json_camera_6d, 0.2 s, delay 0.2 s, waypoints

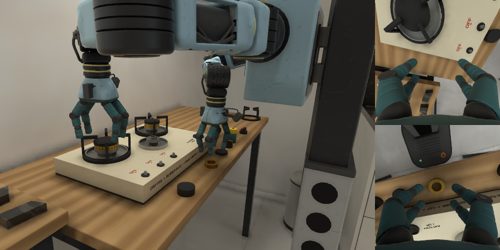R 80 69 830, -4 96 27, -64 18 -74, 52, tips 19 -34 131, 19 34 131, -19 34 130, -19 -34 131. L -209 19 631, -3 96 28, 97 10 -22, 76, tips 19 46 131, 19 -46 131, -19 -46 131, -19 46 131. Base. Camera 361, 3 -96 -28
{"right": {"position": [0.080, 0.069, 0.830], "rotation": [0.766, 0.203, -0.610, -0.642, 0.182, -0.745], "gripper": 0.052, "thumb": [0.019, -0.034, 0.131], "index": [0.019, 0.034, 0.131], "middle": [-0.019, 0.034, 0.130], "ring": [-0.019, -0.034, 0.131]}, "left": {"position": [-0.209, 0.019, 0.631], "rotation": [0.236, -0.262, 0.936, 0.971, 0.097, -0.218], "gripper": 0.076, "thumb": [0.019, 0.046, 0.131], "index": [0.019, -0.046, 0.131], "middle": [-0.019, -0.046, 0.131], "ring": [-0.019, 0.046, 0.131]}, "base": [0.000, 0.000, 0.000]}

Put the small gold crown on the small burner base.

{"right": {"position": [0.080, 0.084, 0.834], "rotation": [0.753, 0.205, -0.625, -0.657, 0.177, -0.733], "gripper": 0.042, "thumb": [0.019, -0.029, 0.131], "index": [0.019, 0.029, 0.131], "middle": [-0.019, 0.029, 0.130], "ring": [-0.019, -0.029, 0.131]}, "left": {"position": [-0.209, 0.019, 0.630], "rotation": [0.236, -0.262, 0.936, 0.971, 0.094, -0.219], "gripper": 0.076, "thumb": [0.019, 0.047, 0.131], "index": [0.019, -0.047, 0.131], "middle": [-0.019, -0.046, 0.131], "ring": [-0.019, 0.046, 0.131]}, "base": [0.000, 0.000, 0.000]}
